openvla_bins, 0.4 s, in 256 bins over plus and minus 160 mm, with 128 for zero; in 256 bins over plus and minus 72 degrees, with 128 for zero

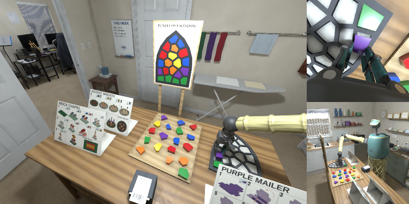R 427 311 812, 0 83 55, -95 -17 26, 33. Base. Head 0 33. Camera 1627, 0 -83 -55

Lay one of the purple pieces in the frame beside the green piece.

124 136 131 128 128 128 49 128 128 128 128 128
